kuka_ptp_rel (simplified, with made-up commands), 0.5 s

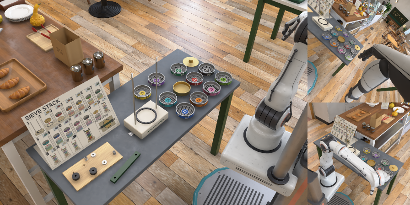R joints 103 8 89 -1 112 -141, 83 -467 415, 0 0 -100, 100 0 0, 136, tips 21 -16 175, 34 148 177, 9 149 178, -14 56 94, -30 55 85. Torso joints 515. Base. Camera 7 1006 1303, 38 -59 -72, -84 -54 0

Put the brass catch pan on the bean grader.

PTP_REL {A1 -0.01, A2 0.00, A3 0.65, A4 0.39, A5 -0.77, A6 0.02}
SET_torso({t1 -44.7})
